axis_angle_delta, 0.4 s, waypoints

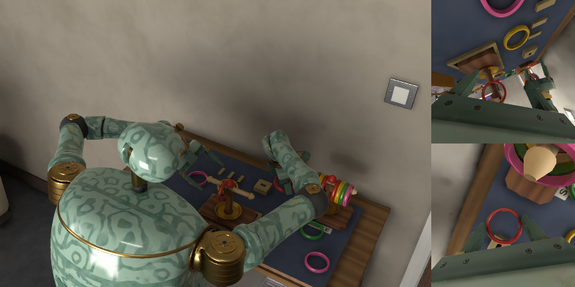R 655 -178 925, 31 -13 -94, -75 -65 -16, 75. L 500 36 970, 16 -77 -62, 80 -27 54, 96. Base. Camera -607 -587 2085, 70 38 -61, 50 -86 3

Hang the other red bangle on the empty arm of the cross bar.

right position: -6.9 -0.5 1.8; rotation: 0.98 0.14 -0.11 26.1; gripper: 7.0
left position: 3.3 1.8 -1.2; rotation: 0.83 -0.29 -0.47 24.0
base: 0.0 0.0 0.0
